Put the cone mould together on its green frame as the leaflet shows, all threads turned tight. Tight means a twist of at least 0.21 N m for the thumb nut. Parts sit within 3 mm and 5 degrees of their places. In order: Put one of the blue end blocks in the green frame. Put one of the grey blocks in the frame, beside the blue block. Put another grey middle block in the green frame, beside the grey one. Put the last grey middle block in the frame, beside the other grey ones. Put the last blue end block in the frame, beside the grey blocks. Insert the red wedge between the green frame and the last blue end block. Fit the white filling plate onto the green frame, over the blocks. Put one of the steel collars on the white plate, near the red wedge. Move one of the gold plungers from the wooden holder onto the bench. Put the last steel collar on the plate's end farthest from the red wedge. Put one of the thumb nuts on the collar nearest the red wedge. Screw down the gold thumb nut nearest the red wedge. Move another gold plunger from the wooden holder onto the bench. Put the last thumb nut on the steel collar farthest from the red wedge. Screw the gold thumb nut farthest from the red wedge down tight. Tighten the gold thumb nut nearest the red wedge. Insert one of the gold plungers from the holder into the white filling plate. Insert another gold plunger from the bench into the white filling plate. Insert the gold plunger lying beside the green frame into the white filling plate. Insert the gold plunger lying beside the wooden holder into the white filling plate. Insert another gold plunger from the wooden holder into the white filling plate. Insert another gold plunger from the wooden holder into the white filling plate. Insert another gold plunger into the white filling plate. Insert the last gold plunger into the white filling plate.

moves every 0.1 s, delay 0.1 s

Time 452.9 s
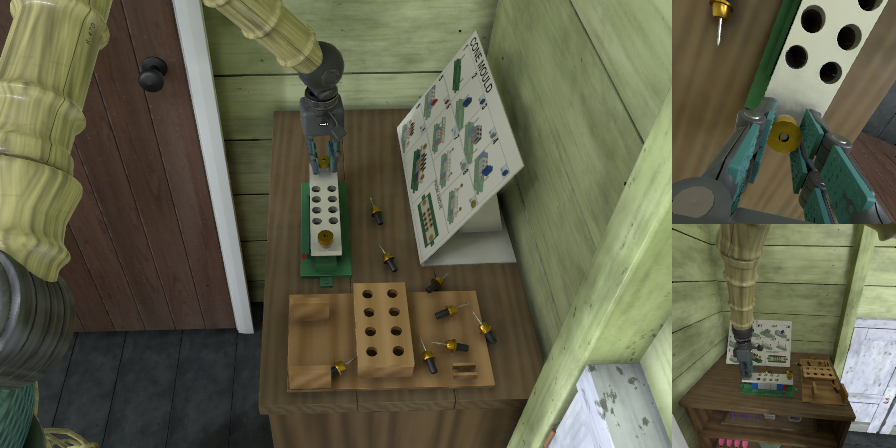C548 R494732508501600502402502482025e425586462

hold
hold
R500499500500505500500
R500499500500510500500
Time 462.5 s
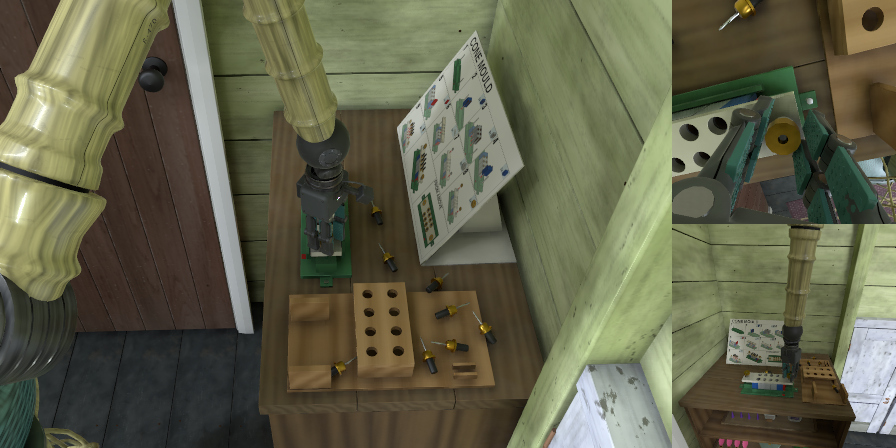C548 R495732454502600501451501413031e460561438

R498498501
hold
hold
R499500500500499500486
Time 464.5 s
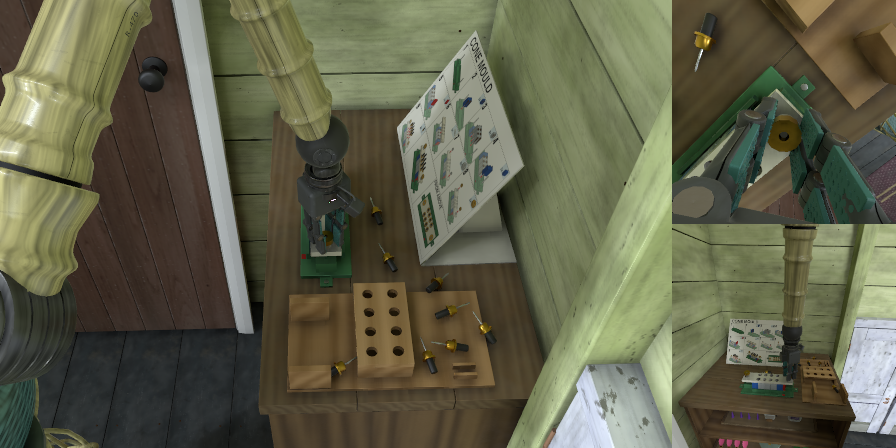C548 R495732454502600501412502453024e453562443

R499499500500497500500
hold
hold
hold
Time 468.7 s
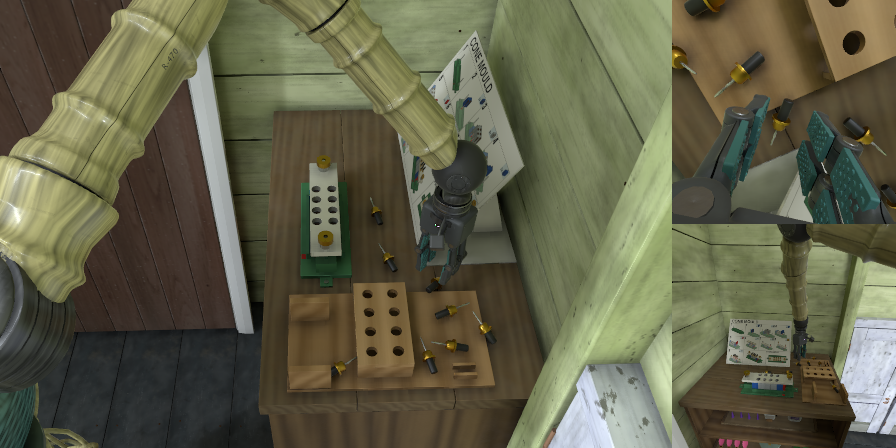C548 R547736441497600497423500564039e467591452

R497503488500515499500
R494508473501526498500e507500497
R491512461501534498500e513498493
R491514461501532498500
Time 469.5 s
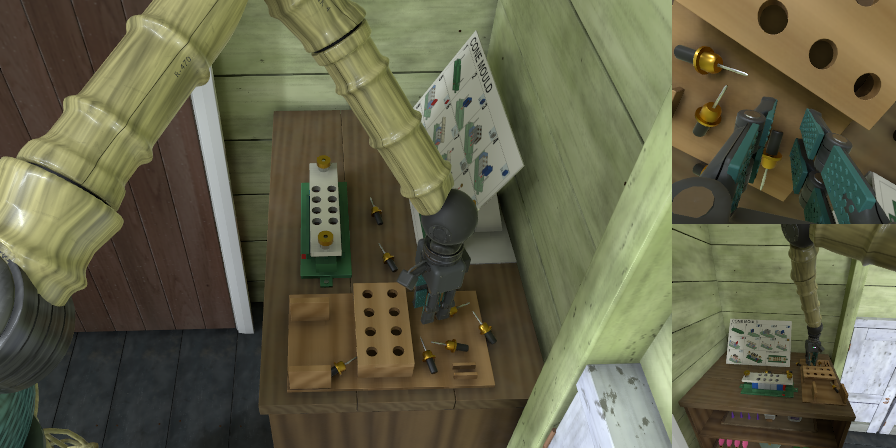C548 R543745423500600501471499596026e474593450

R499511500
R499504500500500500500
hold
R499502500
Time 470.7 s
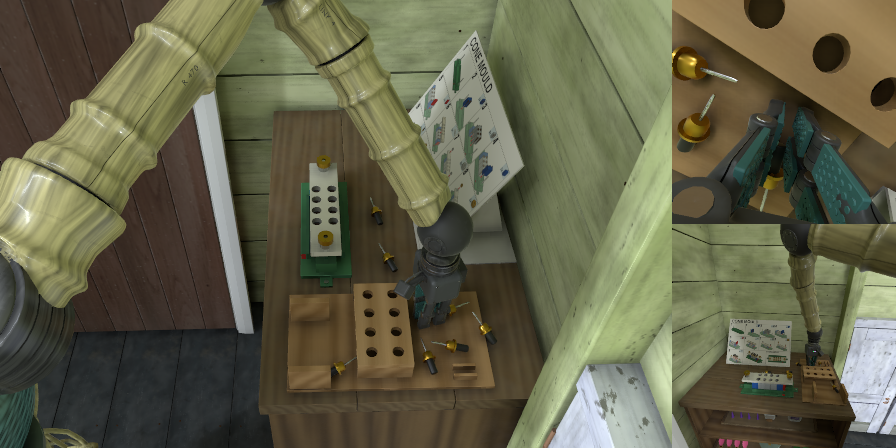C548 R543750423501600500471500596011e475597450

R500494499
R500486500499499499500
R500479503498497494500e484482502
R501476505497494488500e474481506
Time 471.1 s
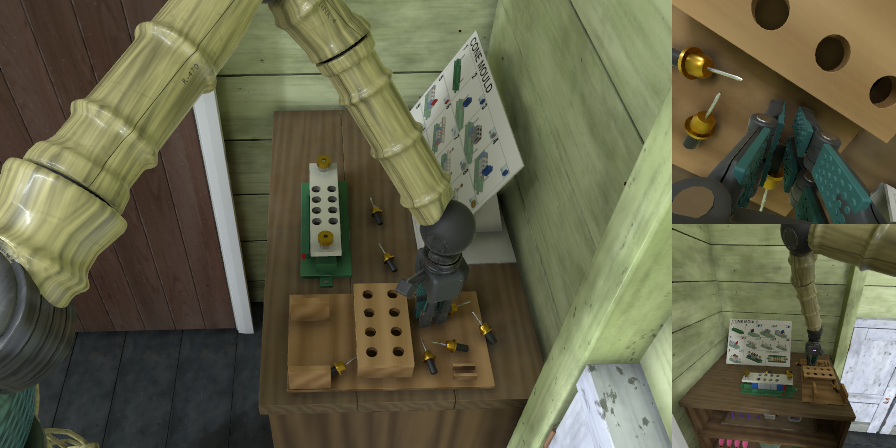C548 R543748423500600500471500596011e474596450

R503474513494487481500e455484515
R503473522490480476500e445488518
R499474529486476475500e434496522
R494476532484474477500e431504522
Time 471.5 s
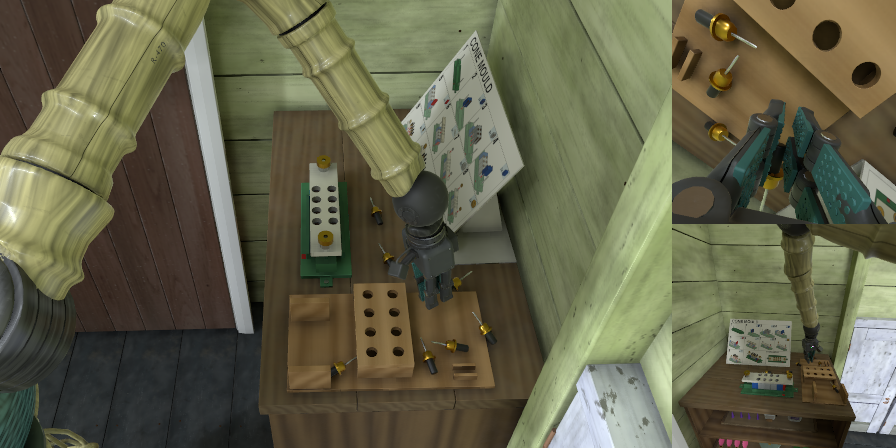C548 R544737428526596494456517588011e458588455

R489478533482474480500e438503516
R485479534480474482500e439506513
R482481532478476484500e451500507
R478483532477478486500e474488498
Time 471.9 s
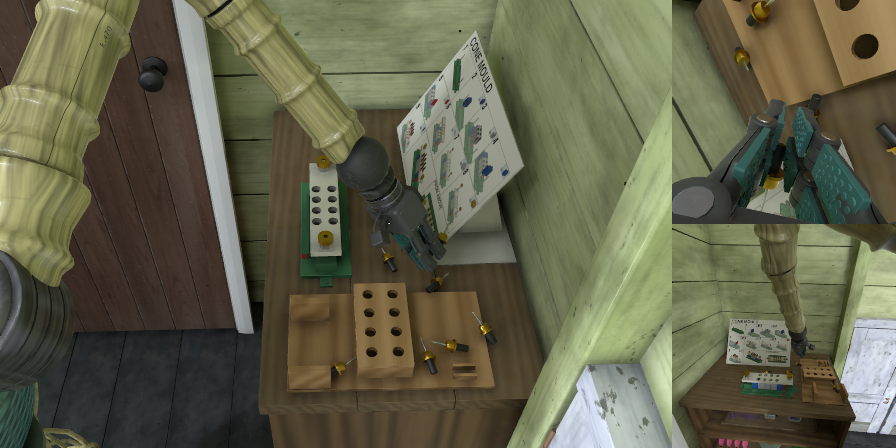C548 R540727442557581486438553558011e431589463

R476484533477479487500e491479492
R472484534474479488500e499479491
R467482537469478487500e505483492
R463481539465479487500e514487493
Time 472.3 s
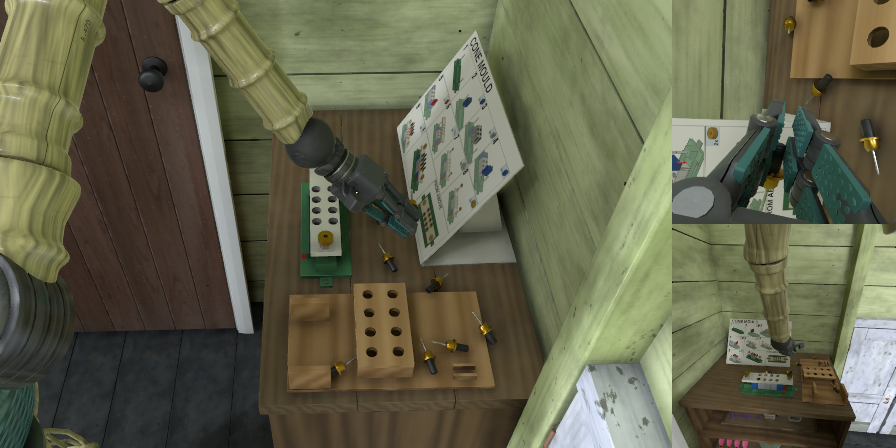C548 R530720456576562481440579513011e424582461

R462483540463481487500e519497497
R463485538462484487500e517508502
R464486537461487488500e511518507
R466489535460490488500e499527512
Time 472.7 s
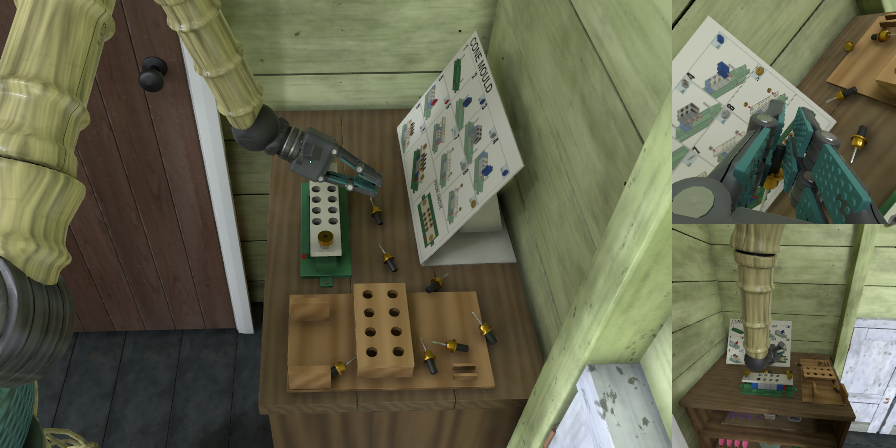C548 R514713472591535477458578453011e431580459

R468492533459492487500e494535515
R471498529459495487500e498543516
R477503526460498487500e496547516
R485512520464500487500e488554517
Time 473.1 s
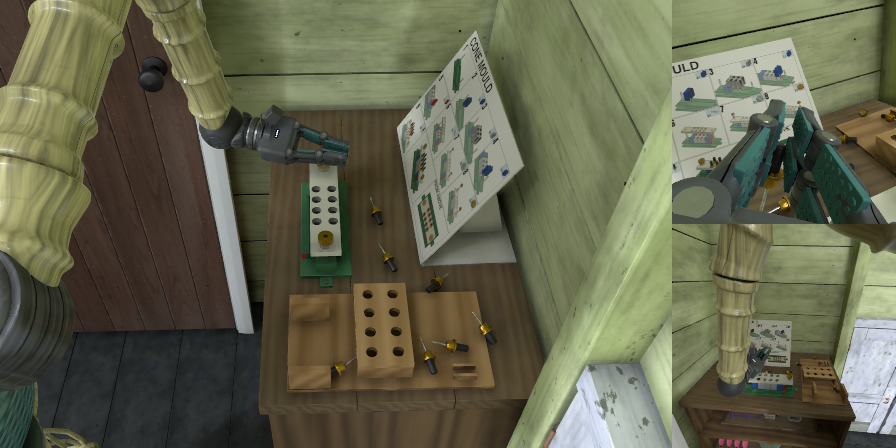C548 R500709486597505475475541412011e431593464

R490518513470502487500e484556515
R494521506480502490500
R498519501491501495500
R501512499
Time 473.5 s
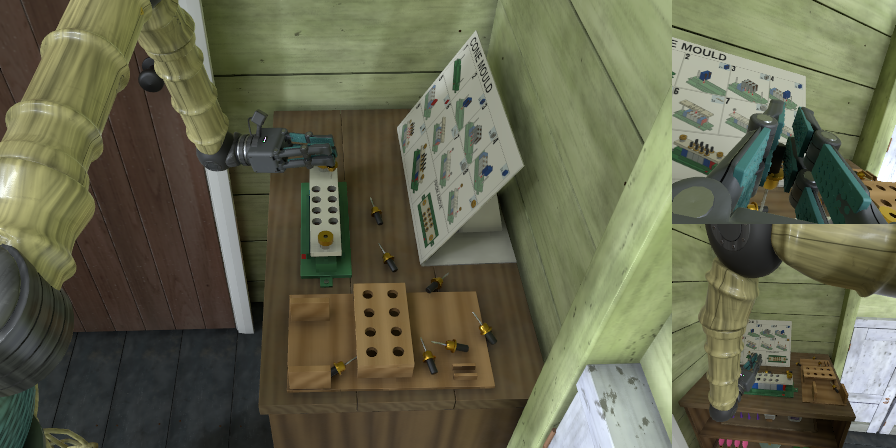C548 R495715493595479476476503403011e426614470

R501504499500499500500
hold
hold
R500500500
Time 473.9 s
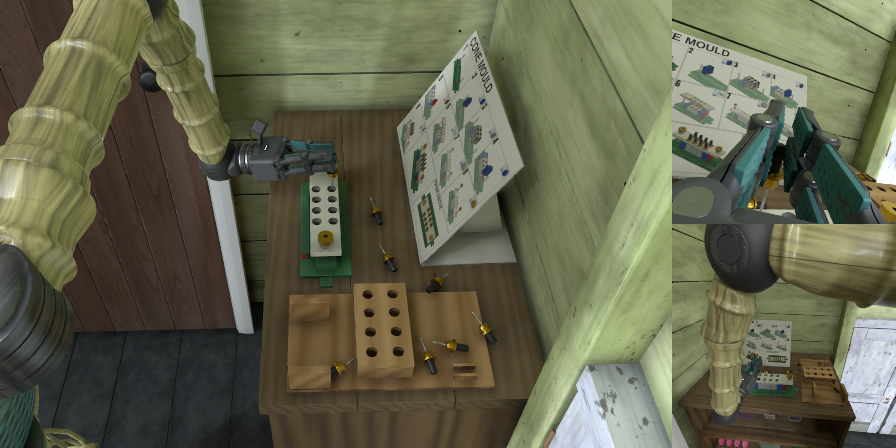C548 R495718493595477477477501403011e425618471

hold
hold
R501500500
hold
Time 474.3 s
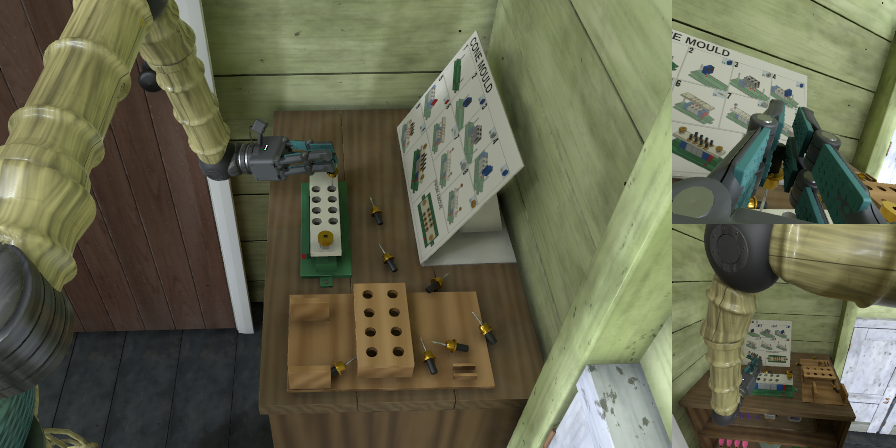C548 R495718493595477477477501403011e425618471

hold
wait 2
R499501499
R500503499
R500505500
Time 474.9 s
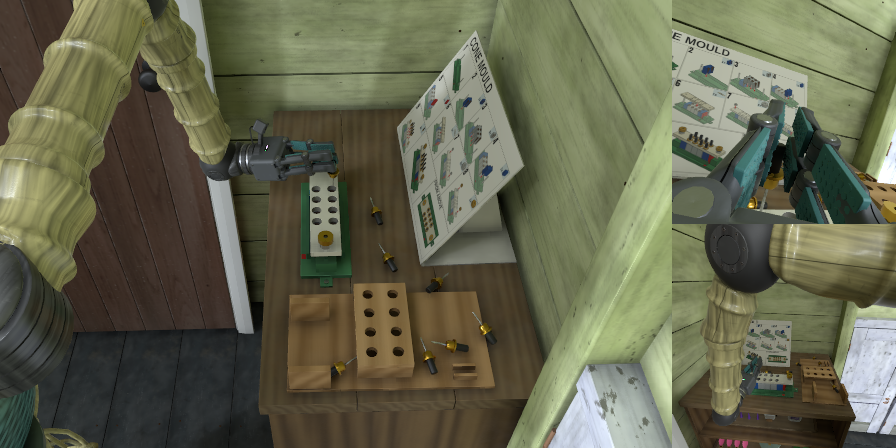C548 R495718493595477477477501403011e425618471

R500506500
R500506500
R500505500
R499505500
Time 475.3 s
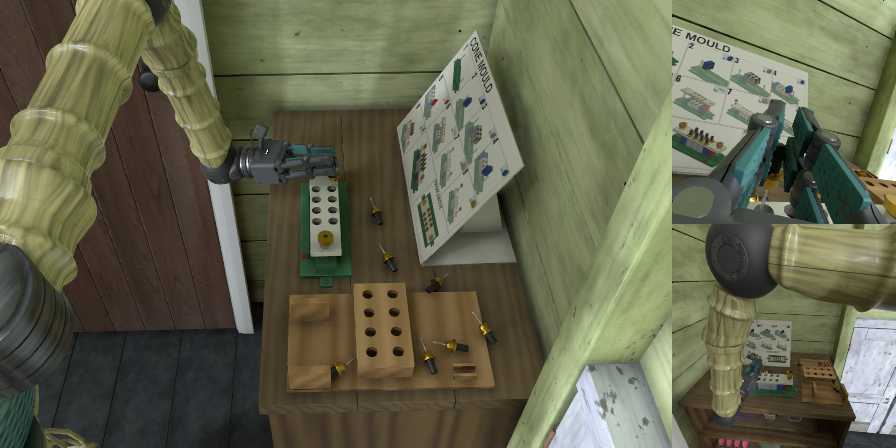C548 R495721493595477477476501403011e425621471

R499506500
R500506500e505505500
R500505500
R500505499
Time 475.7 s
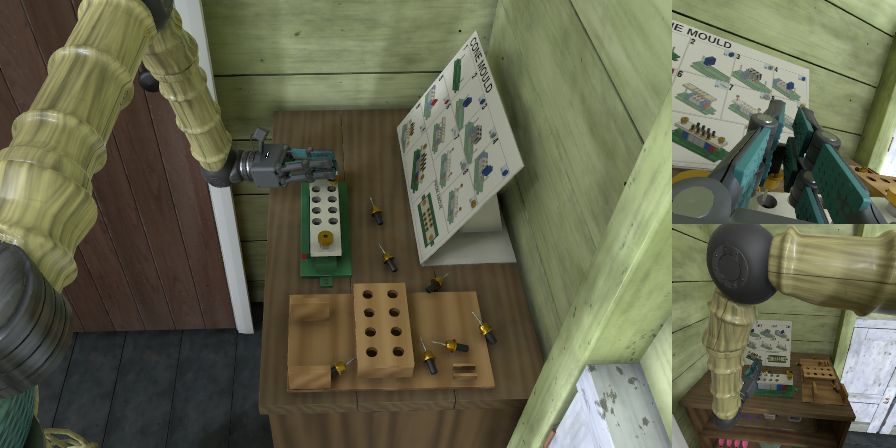C548 R495723493595477477476501403011e426623471

R500505500
R500505500
R500506500
R500506500
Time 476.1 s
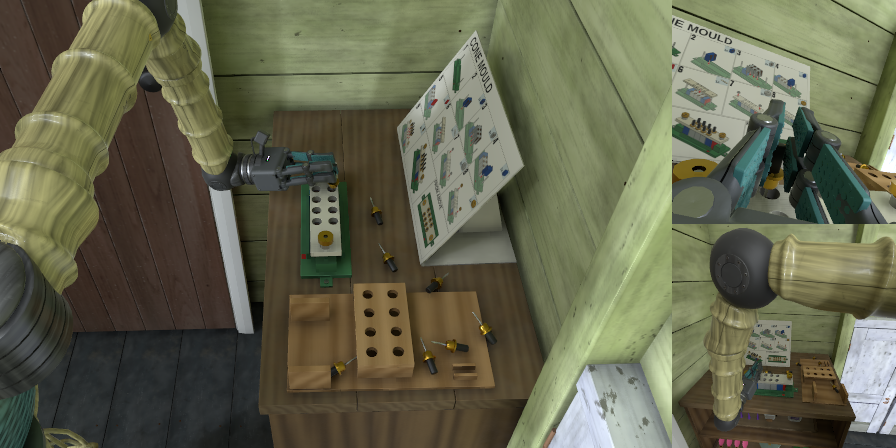C548 R495726493595477477476501403011e427625471

R500505500
R500500500
hold
hold
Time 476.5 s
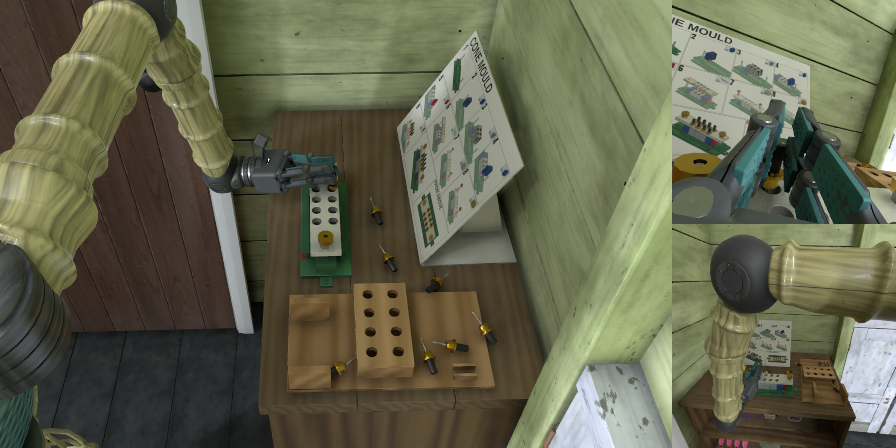C548 R495727493594476477477501403011e426627471

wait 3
R499500500
hold
R498501500
hold
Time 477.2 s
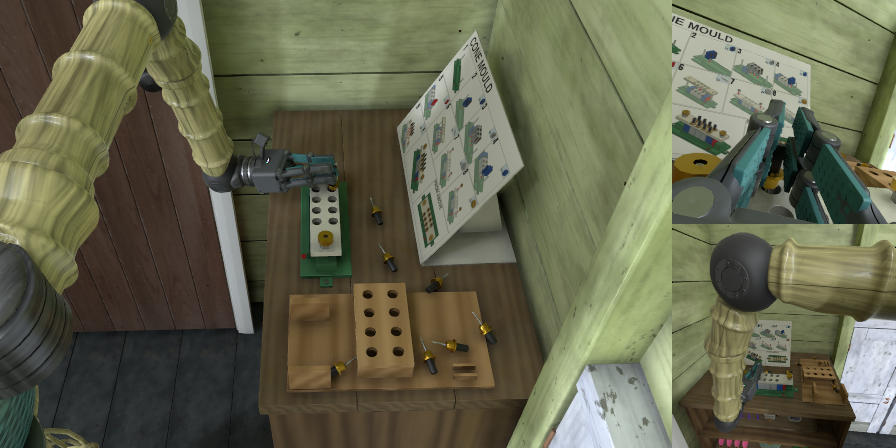C548 R495726493595477477477501403011e426626471

hold
R500499501
hold
R499499501
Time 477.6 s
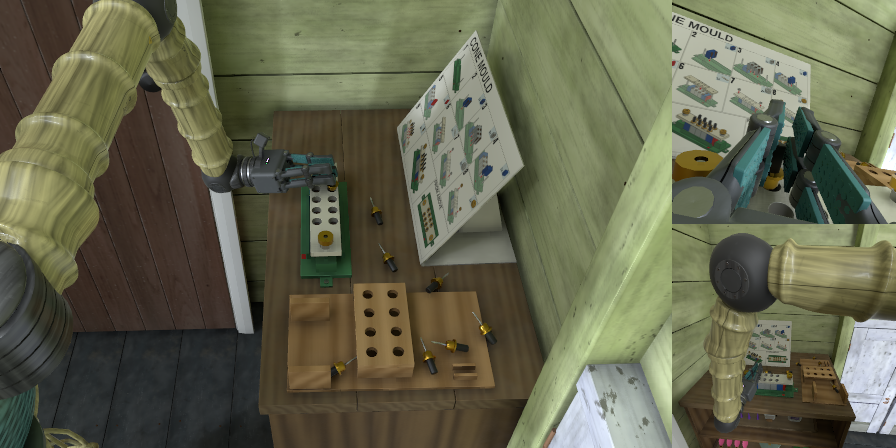C548 R495727493595477477476501403011e426626471

hold
R498500500
hold
R499500499
R500500499
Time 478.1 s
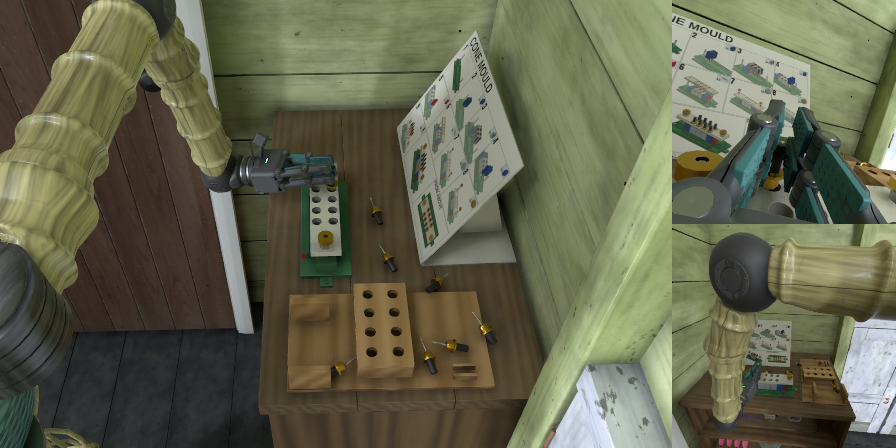C548 R495727493595477477477501403011e426626471

R501500499
hold
R501500499
R501499500
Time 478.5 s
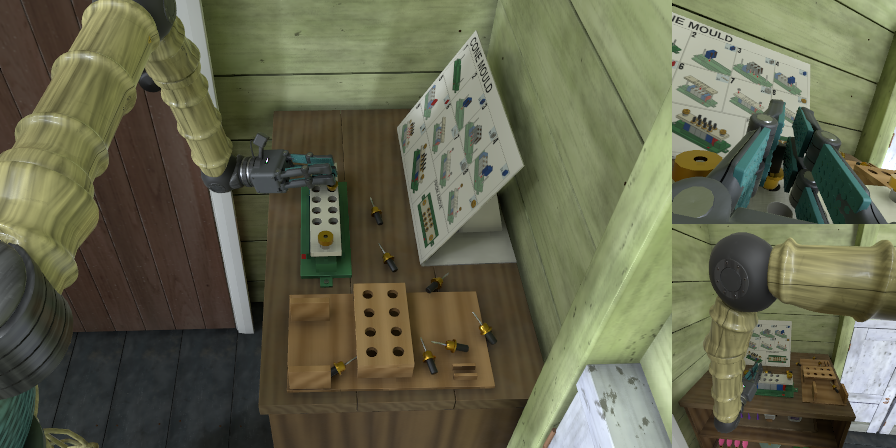C548 R495727493595477477477501403011e426626471

R500499501
R499500501
R499503500
R499505500
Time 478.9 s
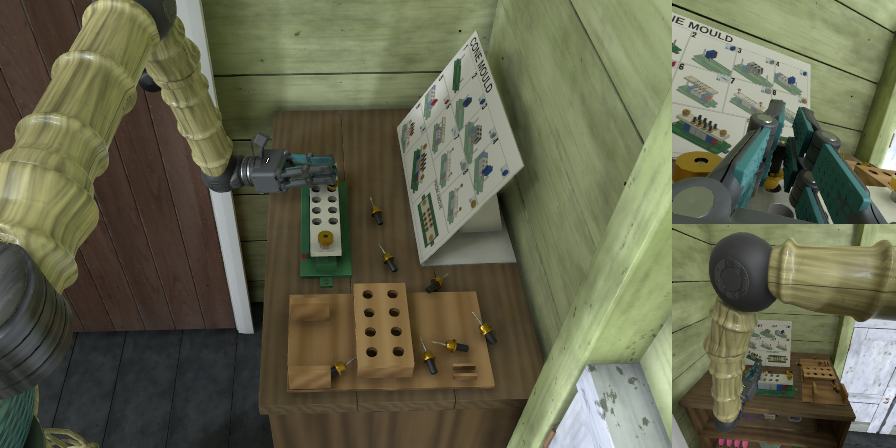C548 R495727493595477477477501403011e426626471

R500500500
hold
hold
hold
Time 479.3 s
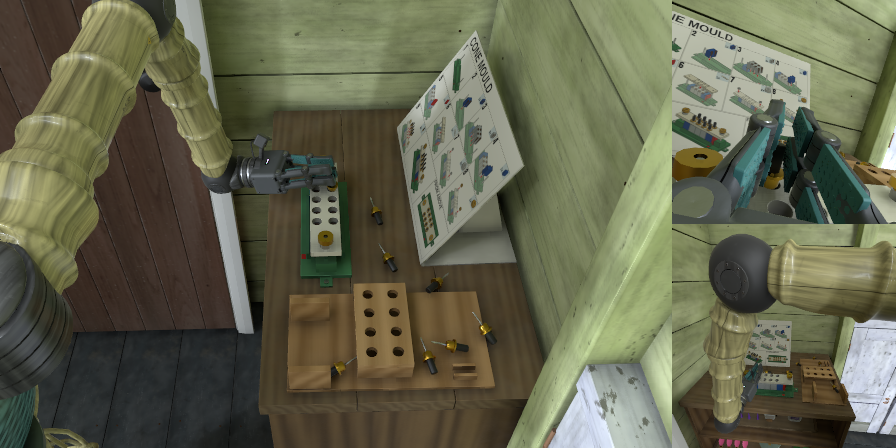C548 R495727493595477477476501403011e426627471

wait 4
R499501500
R499502500
hold
R500502501
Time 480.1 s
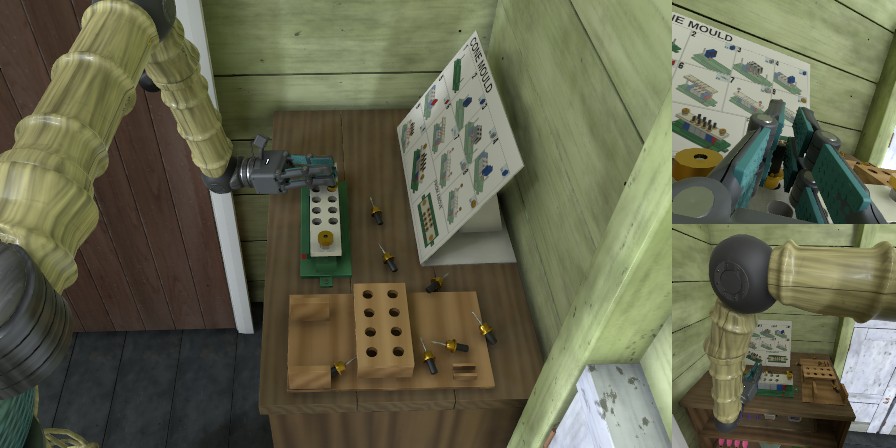C548 R495727493594477477476501403011e426627472

hold
R500501501
hold
R500501501
R500502501
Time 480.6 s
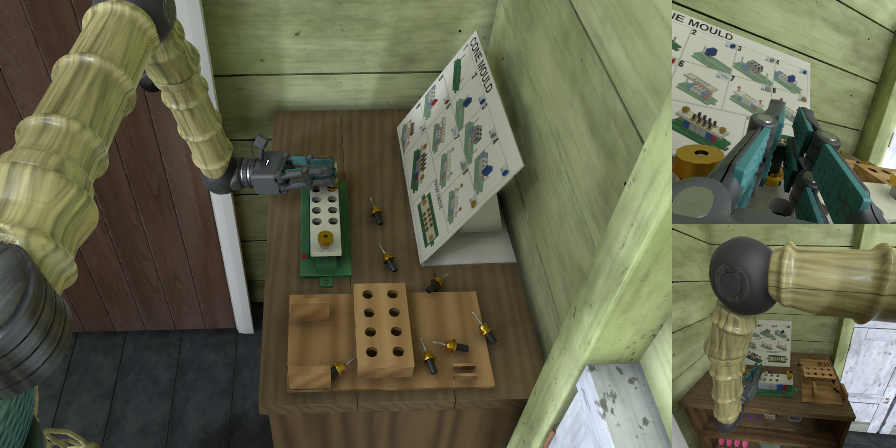C548 R495728493594477477476501403011e426628472

hold
hold
R500501501
hold
R500502501
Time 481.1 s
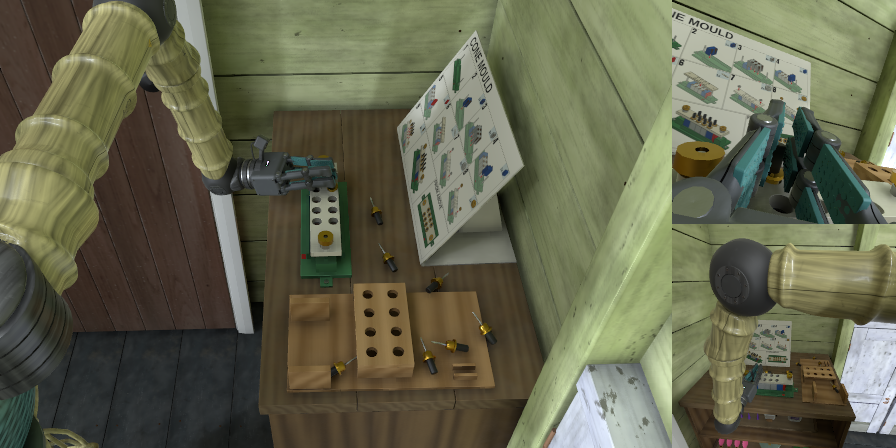C548 R495729493594477477476501403011e426628472

hold
hold
R500501501
hold
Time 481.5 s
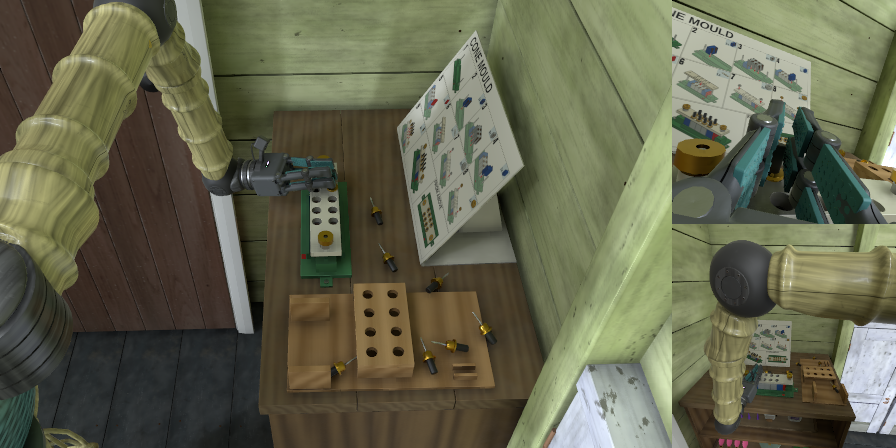C548 R495729493594477477476501403011e426629472

R500501501
R500501501
hold
R500501501
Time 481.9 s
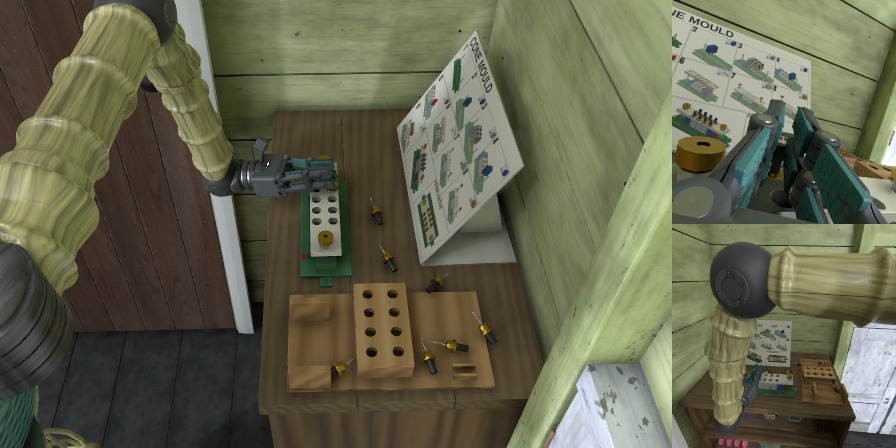C548 R495729493594477477476501403011e426629472

hold
R500502501
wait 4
R501502501
hold
R501502500
R500502499501500501500
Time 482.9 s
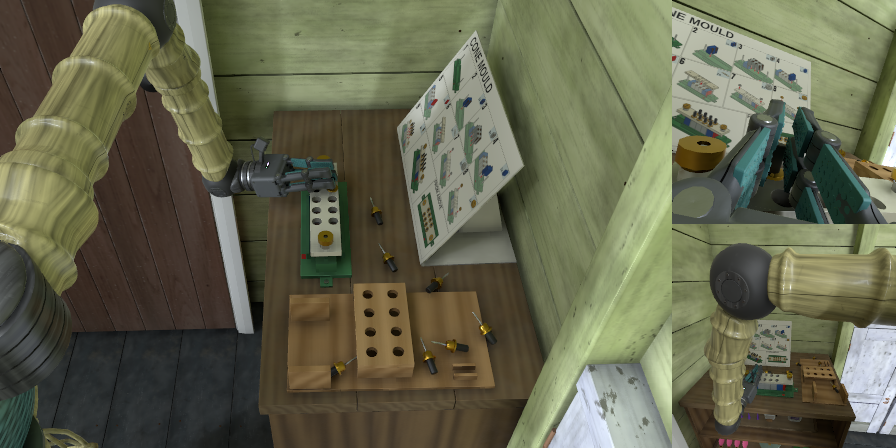C548 R495730493594476477476501403011e425630472

R500502500
hold
R499502501
hold
hold
R500502502
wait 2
R501502502
R502502502
R503502501
hold
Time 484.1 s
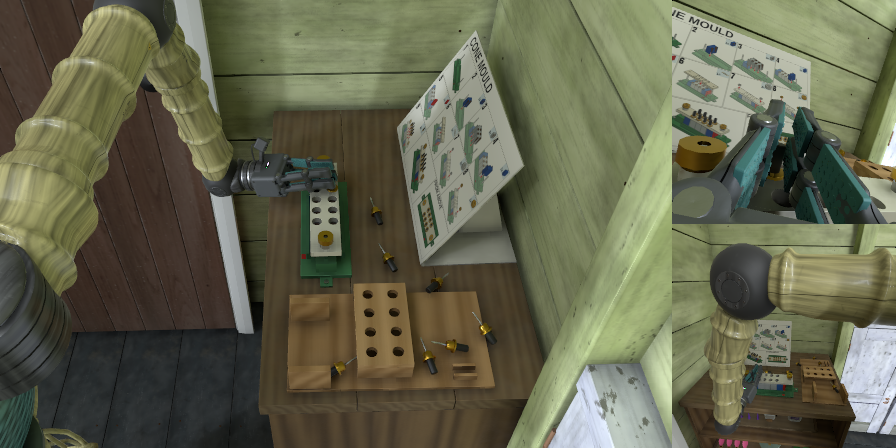C548 R495730493594477476476500403011e425630472

R503502500
hold
R503502499
R503502498
hold
R502502498
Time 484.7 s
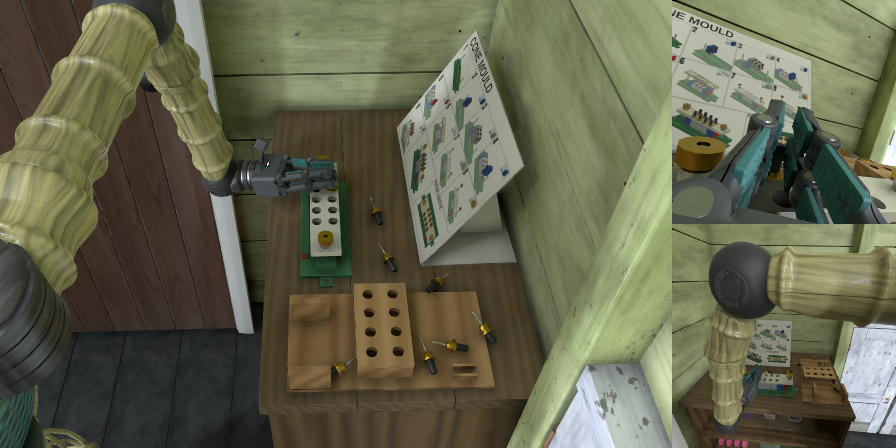C548 R495729493595477477477501403011e425629472

R501502497
hold
R500502498
R499502500
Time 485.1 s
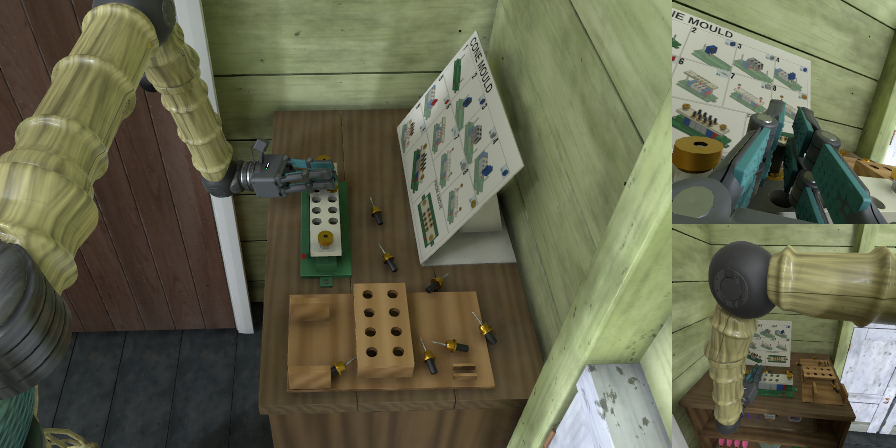C548 R495729492595477477477502403011e425629472

hold
R498502501
R498502503
R498502503
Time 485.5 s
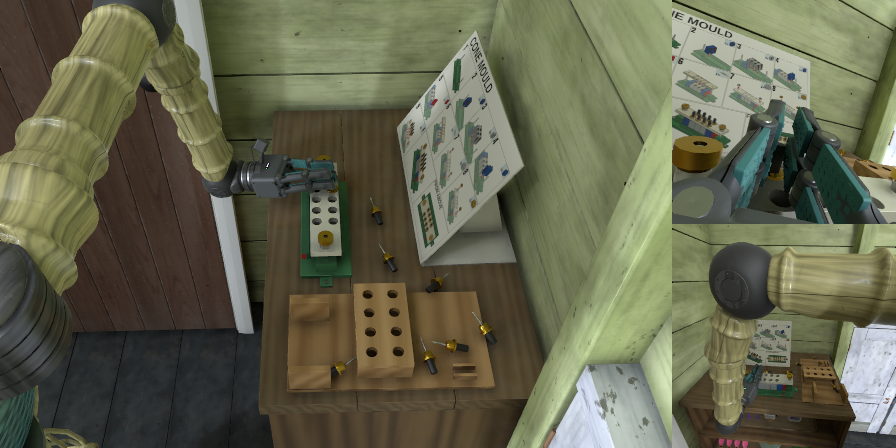C548 R495729492594476477476501403011e425629472

R498502503
R499502503
R500502503
R501502504
